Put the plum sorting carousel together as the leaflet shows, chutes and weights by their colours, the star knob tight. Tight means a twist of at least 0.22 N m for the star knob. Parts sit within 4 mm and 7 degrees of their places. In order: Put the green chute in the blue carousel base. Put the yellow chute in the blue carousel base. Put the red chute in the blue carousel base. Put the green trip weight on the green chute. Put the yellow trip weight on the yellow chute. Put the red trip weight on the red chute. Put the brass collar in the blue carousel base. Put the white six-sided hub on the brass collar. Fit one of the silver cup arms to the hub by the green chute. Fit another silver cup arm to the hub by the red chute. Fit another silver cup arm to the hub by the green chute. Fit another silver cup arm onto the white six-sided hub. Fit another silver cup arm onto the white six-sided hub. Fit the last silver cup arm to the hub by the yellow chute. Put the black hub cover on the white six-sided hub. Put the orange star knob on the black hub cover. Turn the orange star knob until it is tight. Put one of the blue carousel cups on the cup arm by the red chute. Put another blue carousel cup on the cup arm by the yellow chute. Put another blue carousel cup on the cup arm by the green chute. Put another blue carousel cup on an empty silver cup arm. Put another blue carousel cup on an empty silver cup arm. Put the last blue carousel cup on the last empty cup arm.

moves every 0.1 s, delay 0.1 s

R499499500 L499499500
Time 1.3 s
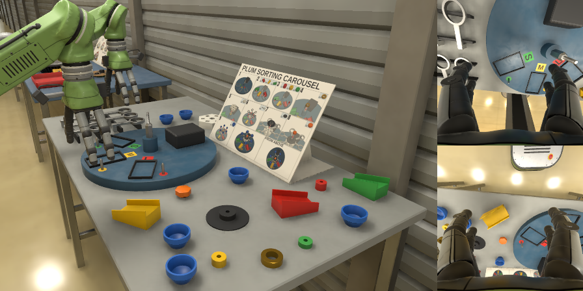C522 R428574432500600500437500578126t518426647i518574647m482574647r482426647e365539396 L419574539500600500562500422126t518574647i518426647m482426647r482574647e354533502

L494499500500499500500
L488498501500498500500
L475496503500496500500
L461494506500493500500
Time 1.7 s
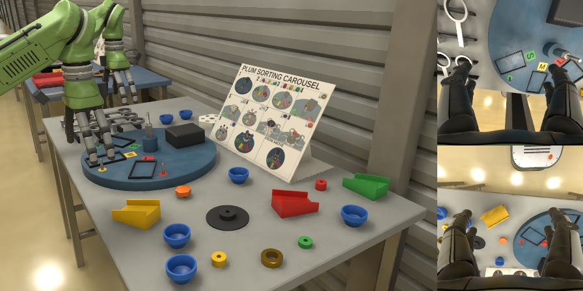C522 R428574432500600500437500578126t518426647i518574647m482574647r482426647e365538396 L414573539500600500565500424126t518574647i518426647m482426647r482574647e351535502

L452494508500491500500
L451494508500491500500
L451494507499491501500
R499500499 L448493508499490501500
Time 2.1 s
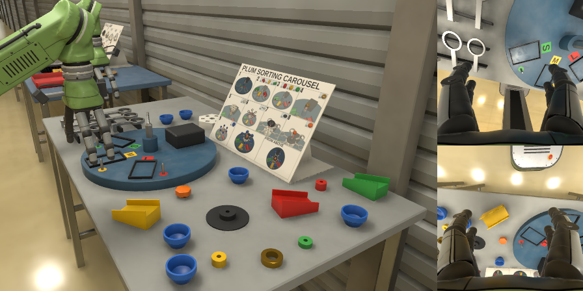C522 R427574432500600500437500578126t518426647i518574647m482574647r482426647e365538396 L395571543501600500574499433126t518574647i518426647m482426647r482574647e337537499

L444493509500489501500
L444493510500489501500
L447494509500490501500
L460495506499493502500
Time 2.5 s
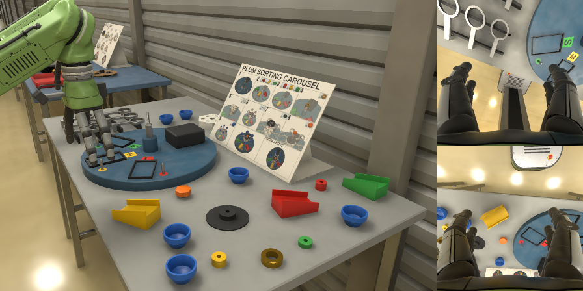C522 R427574432500600500437500578126t518426647i518574647m482574647r482426647e365539396 L373568546502600500583499444126t518574647i518426647m482426647r482574647e322535495

L474497504499495502500
L487498502
L495500500
hold
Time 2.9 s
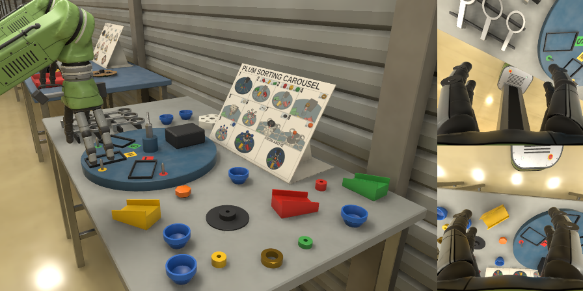C522 R428574432500600500437500578126t518426647i518574647m482574647r482426647e365539396 L366567548500600500585500448126t518574647i518426647m482426647r482574647e318533494

Le497489496
hold
Le497490496
Le496489496
L498499499
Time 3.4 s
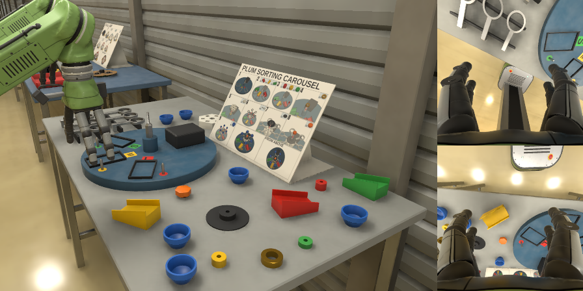C522 R427574432500600500437500578126t518426647i518574647m482574647r482426647e365539396 L366568548500600500585500448126t518574647i518426647m482426647r482574647e318533494

Le496489495
Le496490496
Le497490496
Le497490496
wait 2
B501499500
B506497499
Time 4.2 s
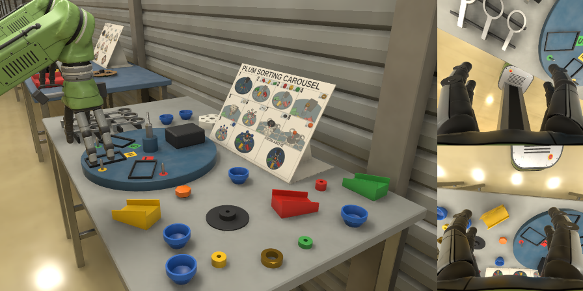C522 R428574432500600500437500578126t518426647i518574647m482574647r482426647e365539396 L365567547500600500585500448126t518574647i518426647m482426647r482574647e318533493

B513493498
B521488497
B528484495
B535481494
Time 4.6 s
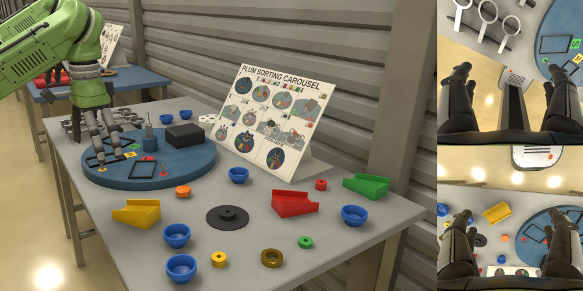C522 R435573433501600500438500579126t518426647i518574647m482574647r482426647e374539397 L374567548500600500585499447126t518574647i518426647m482426647r482574647e328533495

B541477493
B546474493
B551471492
B554469491
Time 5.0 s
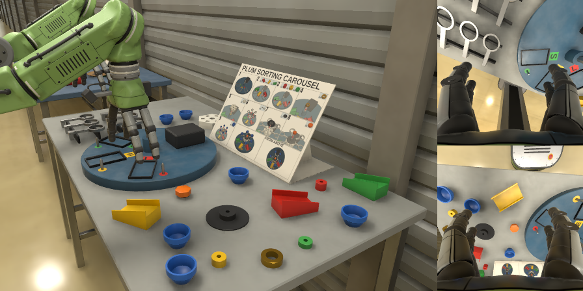C522 R457574434500600500440500580126t518426647i518574647m482574647r482426647e394539400 L399567551500600500584500446126t518574647i518426647m482426647r482574647e350533498

B557467491
B560466490
B561466490
B561466490
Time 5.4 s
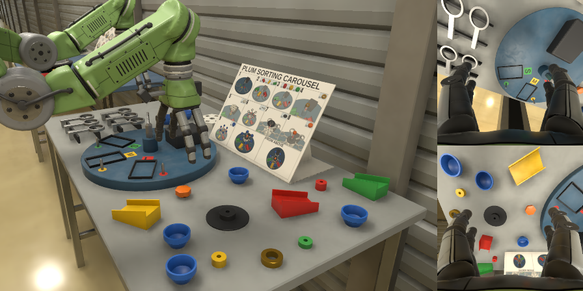C522 R486574434500600500442500582126t518426647i518574647m482574647r482426647e421539402 L431567552500600500582500443126t518574647i518426647m482426647r482574647e380533501

B560466491
B559467491
B556468491
B552470491
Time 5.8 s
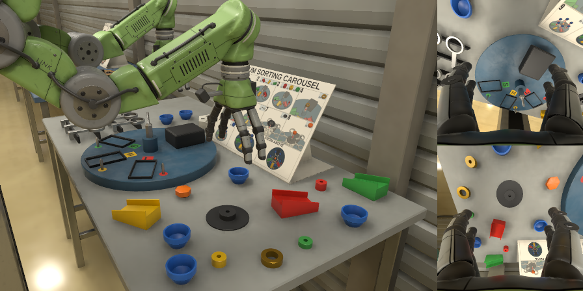C522 R514574434500600500444500583126t518426647i518574647m482574647r482426647e448539403 L462568554500600500581500441126t518574647i518426647m482426647r482574647e410533504

B548473492
B543476493
B537479494
B530483495
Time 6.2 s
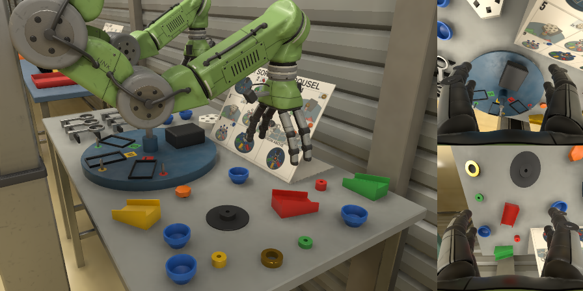C522 R535574432500600500446500584126t518426647i518574647m482574647r482426647e468539403 L486568553500600500579500439126t518574647i518426647m482426647r482574647e432532505

B524487496
B517491497
B509495499
hold
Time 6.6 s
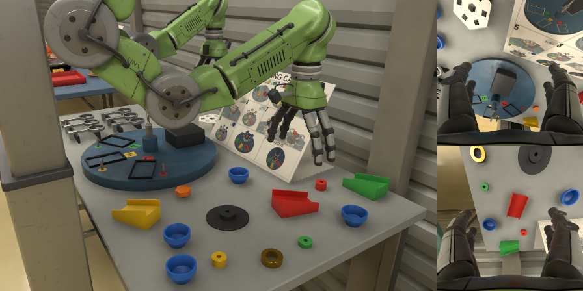C522 R544574432500600500447500585126t518426647i518574647m482574647r482426647e477539403 L495568553500600500579500439126t518574647i518426647m482426647r482574647e441532505

hold
hold
hold
hold
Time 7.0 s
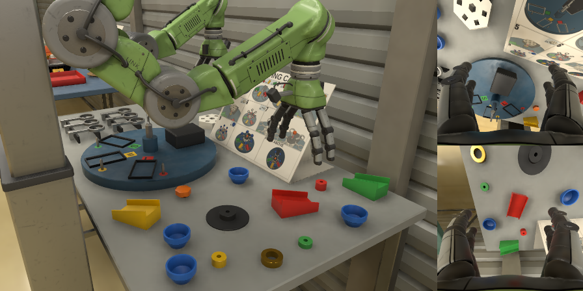C522 R543574432500600500447500585126t518426647i518574647m482574647r482426647e477539403 L494567554500600500579500439126t518574647i518426647m482426647r482574647e441533505

hold
hold
hold
hold
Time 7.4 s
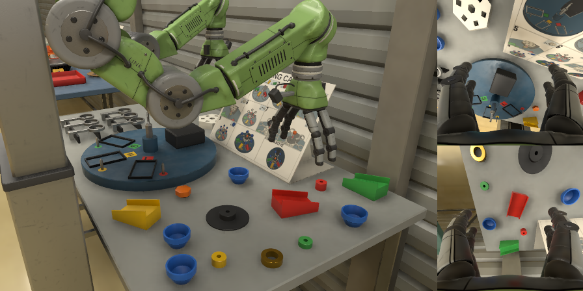C522 R544574432500600500447500585126t518426647i518574647m482574647r482426647e477539404 L495568554500600500579500439126t518574647i518426647m482426647r482574647e442533505

R505502503499494499500t500503500i500498500m500498500r500502500
R515507507498485498500t500508500i500492500m500492500r500508500e513500506
R530515514497472498500t500512500i500488500m500488500r500512500e522498511
R542521521495461497500t500510500i500489500m500489500r500511500e531498517
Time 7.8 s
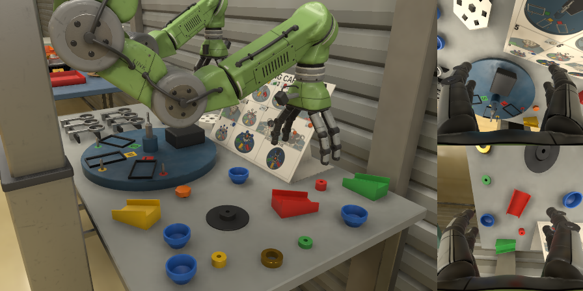C522 R550577435502600497430503572116t518434647i518566647m482566647r482434647e482538406 L494567554500600500579500439126t518574647i518426647m482426647r482574647e442532505

R550524525493454496500t500508500i500489500m500489500r500511500
R553525526492450496500t500506500i500489500m500489500r500511500
R555525527491449497500t500505500i500489500m500489500r500511500
R554525527491449498500t500505500i500489500m500489500r500511500
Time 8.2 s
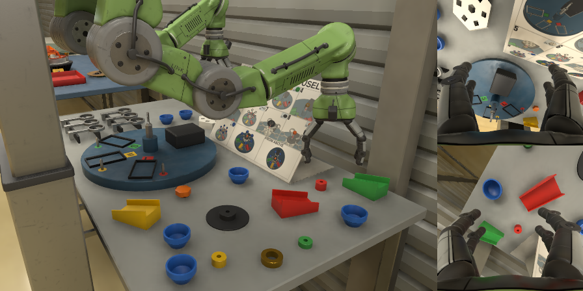C522 R572588446509599489401510510093t518444647i518552647m482552647r482448647e499537416 L495567554500600500579500439126t518574647i518426647m482426647r482574647e442533505

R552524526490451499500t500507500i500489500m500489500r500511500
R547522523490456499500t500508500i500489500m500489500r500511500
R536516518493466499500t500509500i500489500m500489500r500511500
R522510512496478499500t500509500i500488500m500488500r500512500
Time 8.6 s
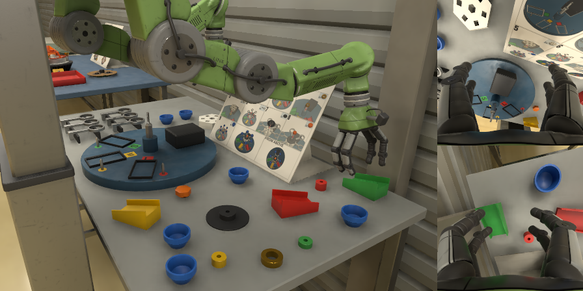C522 R591597455516597482413505451071t518452647i518540647m482540647r482460647e515533426 L495568554500600500579500439126t518574647i518426647m482426647r482574647e441533505

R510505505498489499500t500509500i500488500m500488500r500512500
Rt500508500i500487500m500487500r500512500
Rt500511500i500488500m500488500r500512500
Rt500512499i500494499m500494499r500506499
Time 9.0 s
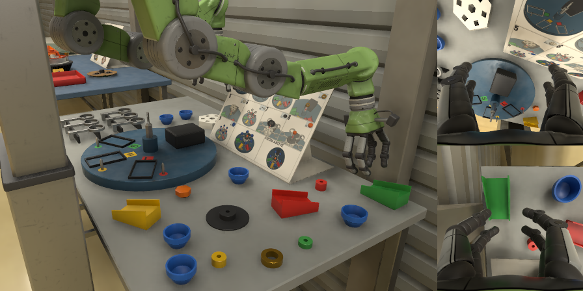C522 R594599457518597482418505443046t518464647i518525647m482525647r482474647e516532428 L495567554500600500579500439126t518574647i518426647m482426647r482574647e441533505

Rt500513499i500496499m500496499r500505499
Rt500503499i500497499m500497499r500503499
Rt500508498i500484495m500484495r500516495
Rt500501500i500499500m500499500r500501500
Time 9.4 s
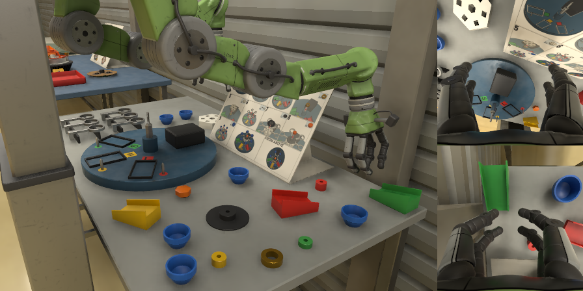C522 R594599457518597482418505443028t518474646i518519645m482519645r482481645e516532428 L495567554500600500579500439126t518574647i518426647m482426647r482574647e441532505

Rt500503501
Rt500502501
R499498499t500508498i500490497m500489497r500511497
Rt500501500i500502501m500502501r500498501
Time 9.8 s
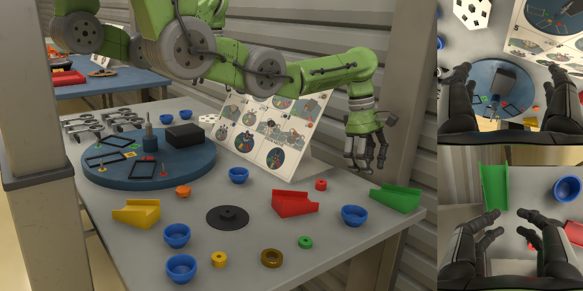C522 R594598456518597482418505443023t518479646i518518646m482518646r482482646e516532428 L495567554500600500579500439126t518574647i518426647m482426647r482574647e441532505

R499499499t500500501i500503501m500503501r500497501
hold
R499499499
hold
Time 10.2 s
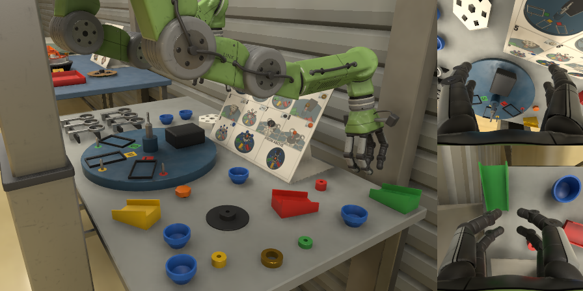C522 R594598456518597482418505443025t518479647i518520647m482520647r482480647e516532428 L495567554500600500579500439126t518574647i518426647m482426647r482574647e441532505

R497499494501500500500t500495500i500506500m500506500r500494500
R495500486503500501500t500489500i500511500m500511500r500489500
R498501476505500502500t500485500i500516500m500516500r500484500
R505502468507500503500t500483500i500518500m500518500r500482500
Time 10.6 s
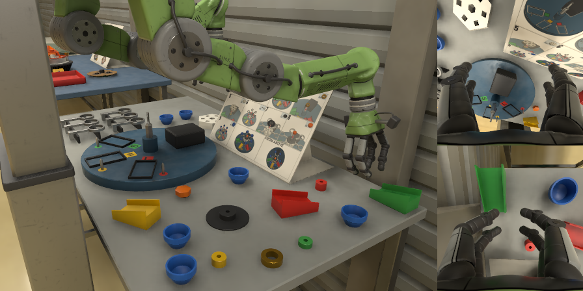C522 R593599451517598486418506443045t518469647i518530647m482530647r482470647e514534424 L495567554500600500579500439126t518574647i518426647m482426647r482574647e441532505

R520502472509500503500t500482500i500518500m500519500r500481500
R538503484511500504500t500482500i500519500m500519500r500481500
R544502496510501504500t500484500i500517500m500517500r500483500
R536501502507501503500
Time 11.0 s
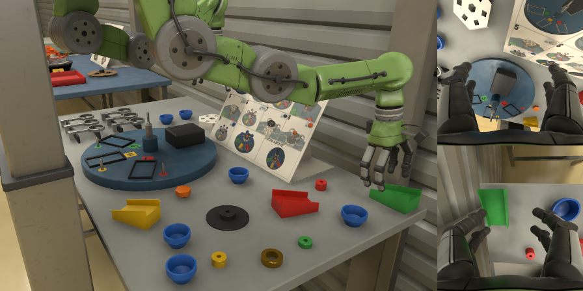C522 R606600444511599499417509444089t518447647i518552647m482552647r482448647e526529420 L495567553500600500579500439126t518574647i518426647m482426647r482574647e441533505

R520500503504500501500
R507498501
R498498500501500499500
hold
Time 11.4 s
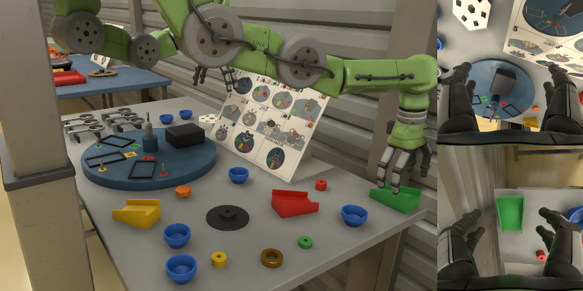C522 R611600445510599503417510445099t518443647i518557647m482558647r482443647e532526420 L495567554500600500579500439126t518574647i518426647m482426647r482574647e441533505

hold
hold
hold
R500499500
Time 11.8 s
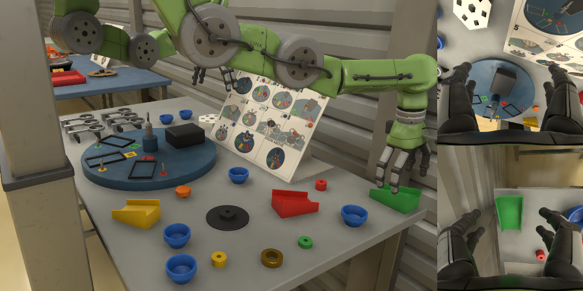C522 R611601445510599503417510445099t518443647i518558647m482558647r482442647e532526420 L495567554500600500579500439126t518574647i518426647m482426647r482574647e441532505

R499500500t500504500i500498500m500498500r500502500
R500507501t500509500i500493500m500493500r500507500
R501517502t500512500i500489500m500489500r500511500
R500525502i500489500m500489500r500511500
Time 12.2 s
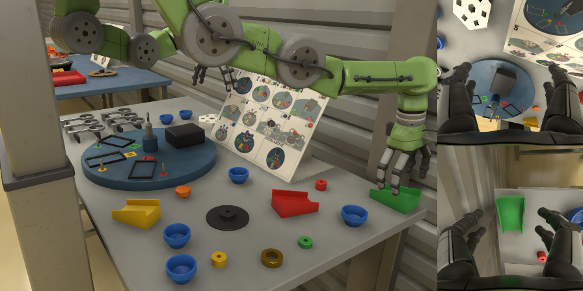C522 R612604446510599503417510445085t518451647i518552647m482552647r482448647e534525421 L495567553500600500579500439126t518574647i518426647m482426647r482574647e441533505

R500527501i500489500m500489500r500511500
R499521500t500503500i500489500m500489500r500511500
R499511499t500504500i500488500m500488500r500512500
Rt500506500i500489500m500489500r500511500
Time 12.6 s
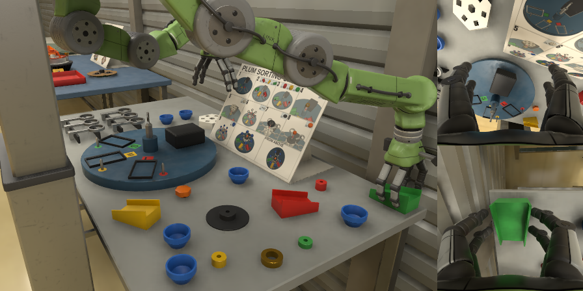C522 R612613446510599503417510445066t518456647i518539647m482539647r482461647e536525422 L495568554500600500579500439126t518574647i518426647m482426647r482574647e441533505

Rt500507500i500495500m500495500r500505500
Rt500511500i500496500m500499500r500501500
Rt500507498i500487497m500487497r500514497
R499495500t500518495i500469490m500468490r500533490
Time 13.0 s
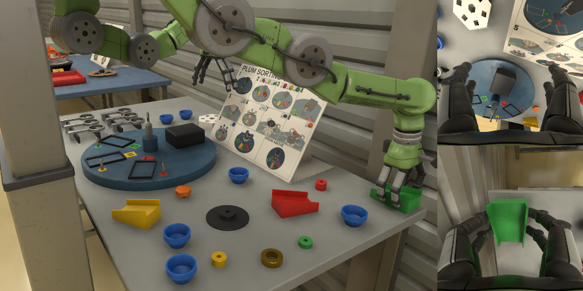C522 R612613446510599503417510445053t518465647i518534647m482534647r482465647e536525422 L495567554500600500579500439126t518574647i518426647m482426647r482574647e441532505

R499489500t500526491i500456481m500456481r500544481
R498481500i500460483m500459483r500543482
R498476499t500524493i500462485m500461485r500541484
R498476499t500523493i500464486m500463486r500539485
